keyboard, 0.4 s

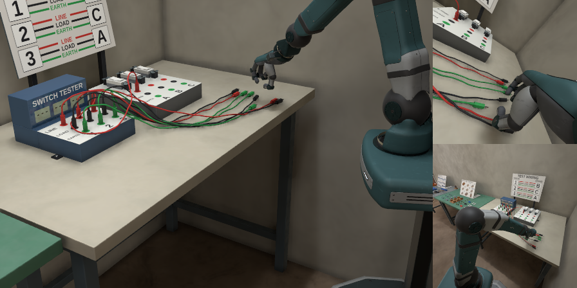R 140 598 1699, -12 99 4, -52 -10 85, 19, tips 17 23 106, 17 70 108, 7 44 74. Base. Camera 667, 0 43 90, 100 1 0

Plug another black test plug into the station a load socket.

> d54 f42 s1 q4 l9
